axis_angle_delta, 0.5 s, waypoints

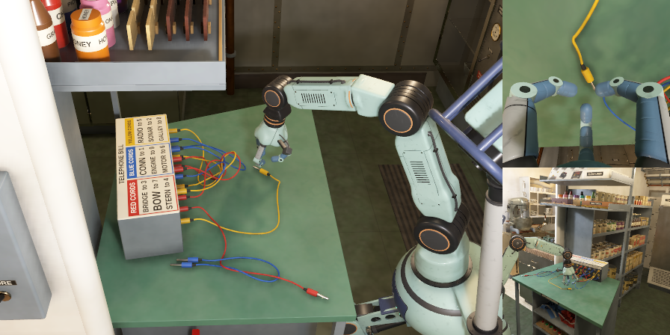R 427 -266 52, 11 -7 -99, 99 -7 12, 28, tips 0 -22 133, 19 11 133, -19 11 132. Base. Camera 534 1001 1112, -4 -76 -65, -100 4 2

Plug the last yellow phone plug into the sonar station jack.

position: -0.4 0.4 -5.4; rotation: -0.03 -0.07 -1.00 5.4; gripper: 2.9; thumb: 0.0 0.0 0.0; index: 0.0 0.0 0.0; middle: 0.0 0.0 0.0
